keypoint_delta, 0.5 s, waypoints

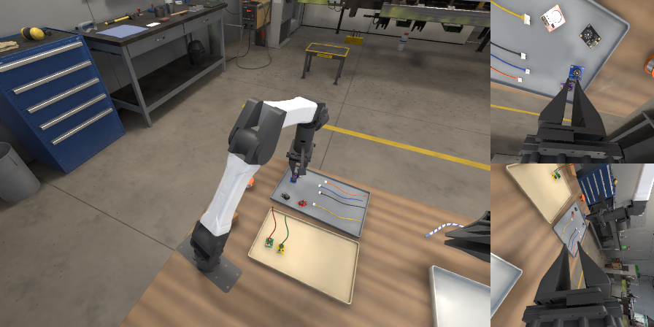R 458 477 248, -76 41 51, -20 -89 41, 19. L 178 595 554, 2 100 4, -95 1 33, 12. Camera 649, 0 70 72, 100 0 0

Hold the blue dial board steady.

R487504507496500492492500488 L535471442550499511510497481
